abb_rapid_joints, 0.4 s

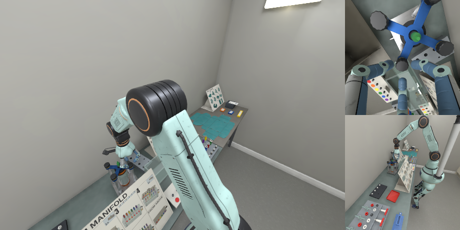R joints 0 24 102 0 49 57, 486 0 233, 0 0 -100, 54 -84 0, 39, tips 0 -28 146, 23 14 146, -23 14 146. Torso joints 309. Base. Camera 29 143 804, 57 -63 -53, -74 -67 0
MoveAbsJ [-0.1,24.0,102.4,-0.2,48.6,57.4], vmax, fine, tool0;
g_MoveTo 38.8;
Set_thumb [0.0,-27.6,146.4];
Set_index [23.5,13.9,146.5];
Set_middle [-23.5,13.9,146.5];
Set_torso [309.3];
Set_base [0.0,0.0,0.0];

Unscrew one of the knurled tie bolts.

MoveAbsJ [-0.1,25.6,103.5,-0.1,45.7,44.0], vmax, fine, tool0;
Set_thumb [0.0,-27.7,146.3];
Set_index [23.4,14.1,146.7];
Set_middle [-23.4,14.1,146.7];
Set_base [-0.1,0.0,0.0];
